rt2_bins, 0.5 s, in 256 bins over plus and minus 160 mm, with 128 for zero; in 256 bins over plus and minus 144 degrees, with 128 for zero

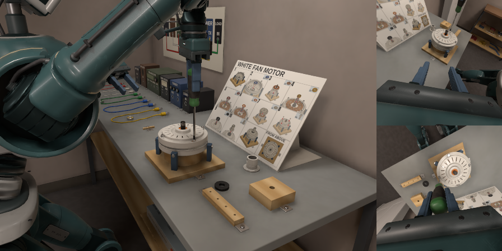R 408 -84 263, 0 0 -100, 18 98 0, 29. L 324 230 193, 33 -77 -55, -92 -40 1, 48. Base. Camera 50 -731 436, 44 82 -36, 88 -47 0

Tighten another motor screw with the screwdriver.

0 128 129 128 128 128 93 252 128 128 128 128 128 128 143 128 128 128
